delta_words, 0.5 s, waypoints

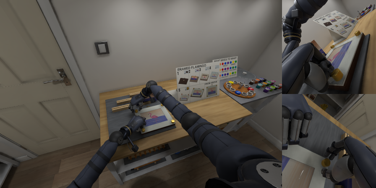R -33 599 499, 0 100 0, -98 0 -19, 28, tips 14 25 124, 24 68 125, 6 68 125, -10 40 63, -21 39 57. L 23 607 388, 41 79 45, -53 61 -59, 0, tips 21 -44 80, 17 -48 124, 6 -43 75, -10 -40 66, -22 -39 60. Base. Camera 646, 0 66 75, 100 0 0

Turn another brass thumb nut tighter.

R down 3 away 2 tipaway 0 close 11t501505500i499494500m500494500r500500503l500500502 L left 2 down 18 tipnear 1 tipleft 1t500501500i502513494m500500500r500500500l500500501 B500500500
